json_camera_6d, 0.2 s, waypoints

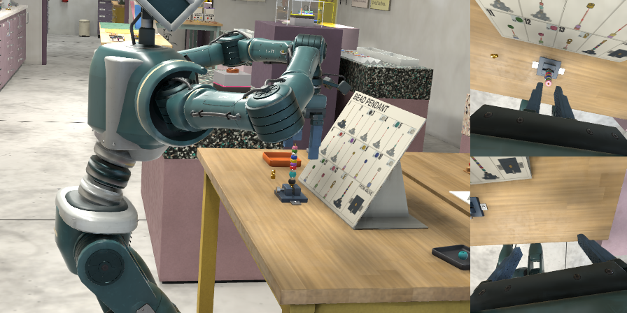R 140 -20 1541, -6 97 22, 36 23 -90, 110. L 155 -57 1844, -6 97 23, 19 24 -95, 24. Base. Camera 1383, 6 -97 -23
{"right": {"position": [0.140, -0.020, 1.541], "rotation": [0.931, -0.022, 0.365, 0.360, 0.232, -0.904], "gripper": 0.110}, "left": {"position": [0.155, -0.057, 1.844], "rotation": [0.979, 0.015, 0.205, 0.195, 0.240, -0.951], "gripper": 0.024}, "base": [0.000, 0.000, 0.000]}

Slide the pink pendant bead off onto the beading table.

{"right": {"position": [0.140, -0.019, 1.541], "rotation": [0.931, -0.022, 0.365, 0.360, 0.232, -0.904], "gripper": 0.110}, "left": {"position": [0.154, -0.039, 1.849], "rotation": [0.979, 0.015, 0.206, 0.196, 0.238, -0.951], "gripper": 0.024}, "base": [0.000, 0.000, 0.000]}
